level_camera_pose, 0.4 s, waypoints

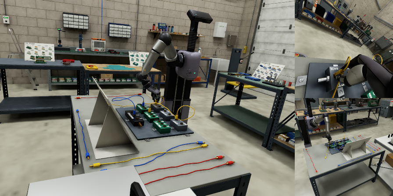R 99 429 1385, 13 98 14, 92 -7 -39, 4, tips 13 27 104, 13 50 106, 6 38 53, -9 36 46. Base. Camera 503, 2 29 96, 100 -8 0
R525607596513598514592493461004t500500500i500500500m500500500r500500500 B500500500

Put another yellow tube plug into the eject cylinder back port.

R525604596509599515592497461014t500494500i499507500m500499504r500499504
